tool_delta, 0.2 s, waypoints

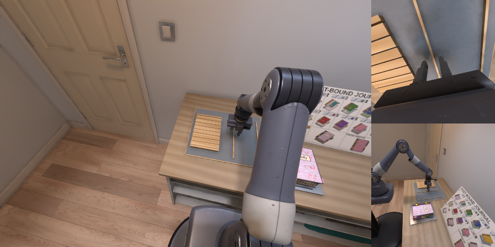R 266 687 500, 0 100 0, 98 0 -20, 31. Base. Camera 731, 0 77 64, 100 0 0

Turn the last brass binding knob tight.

R500501500500501500500 B500500500
